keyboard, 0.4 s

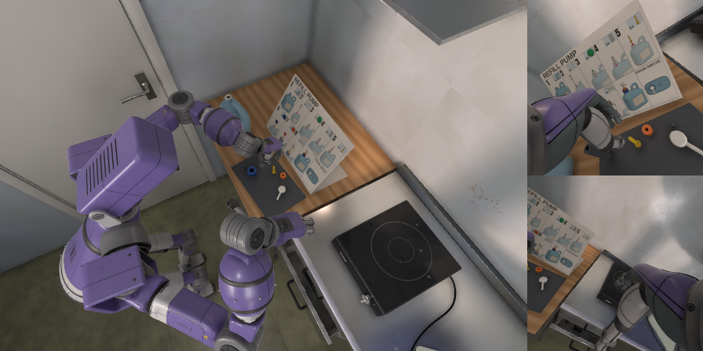R 27 713 202, 0 100 0, 92 0 40, 96, tips 15 -12 123, 21 106 124, 4 106 125, -13 107 122. L -4 941 569, 0 100 0, -75 0 -66, 22, tips 15 -28 124, 24 -65 125, 6 -65 125, -10 -40 66. Base. Camera 1870, -4 88 46, 100 5 0

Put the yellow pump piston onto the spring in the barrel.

L> f28 x1
